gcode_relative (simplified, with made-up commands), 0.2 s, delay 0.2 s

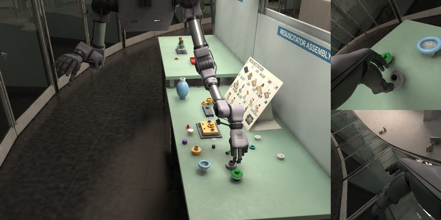R 450 -343 473, 69 -31 -65, 71 12 69, 96, tips 15 -12 123, 26 105 124, 5 106 125, -16 106 122, -40 102 103. L 512 396 61, 0 0 -100, -100 -2 0, 45, tips 15 -17 125, 23 -77 125, 5 -77 125, -11 -40 66, -27 -37 60. Base. Camera 1662 25 916, -89 4 -45, 5 100 -2

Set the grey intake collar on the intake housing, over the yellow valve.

T2 G91 G1 X-0.4 Y-5.0 Z-11.2 A0.0 B0.0 C0.0 S35.1
T2 M100 (thumb) 0.0 -3.0 -0.5
T2 M100 (index) 0.2 2.0 0.0
T2 M100 (middle) 0.0 2.0 0.0
